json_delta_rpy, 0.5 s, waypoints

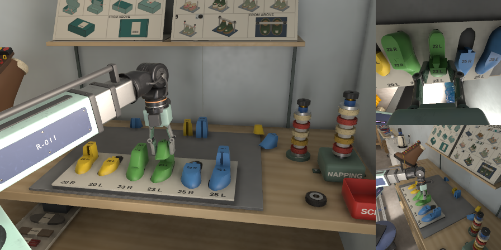R 597 81 97, 5 -7 -100, 59 -80 9, 42. Base. Camera 38 -641 532, 63 68 -37, 73 -68 -2

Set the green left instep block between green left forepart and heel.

{"arm": {"position": {"x": 1.5, "y": -1.4, "z": -2.0}, "rotation": {"roll": 3.9, "pitch": 2.8, "yaw": 0.1}, "grip": 0.32}}
